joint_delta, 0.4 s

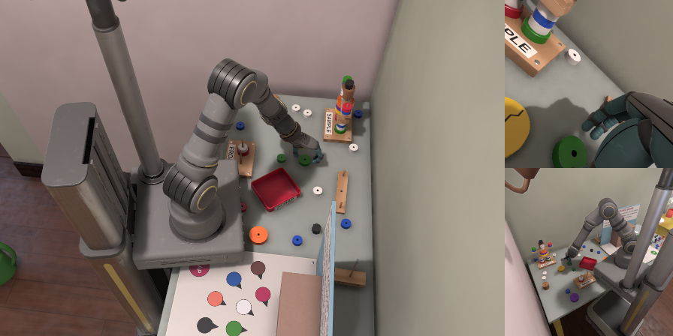R joints -46 32 3 120 -73 38 133, 387 233 787, 0 0 -100, 94 -35 0, 45, tips 12 11 105, 18 68 105, 3 68 105. Torso joints 508. Base. Camera 163 -596 1961, 4 56 -83, 100 -8 -1

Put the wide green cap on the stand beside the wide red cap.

R491528491495474491536484t500508500i500492500m500492500 B500500500
